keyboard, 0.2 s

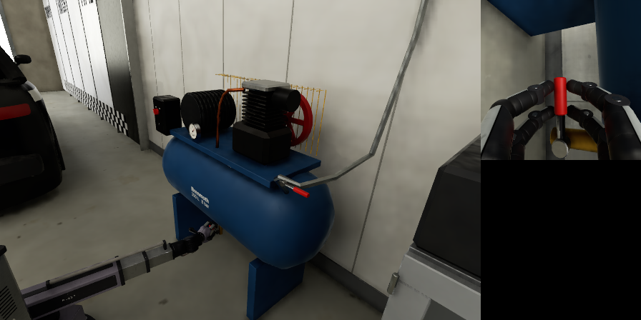R -140 1010 1285, 37 28 89, 24 -95 20, 13, tips 18 -15 147, 18 15 147, -18 13 147, -18 -15 147. Camera 1280, 1 40 92, 100 -2 0

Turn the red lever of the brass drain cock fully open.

> d1 f1 w1 k1 x13 thumb 0 11 -3 index 0 -13 -5 middle 0 -14 -4 ring 0 13 -5
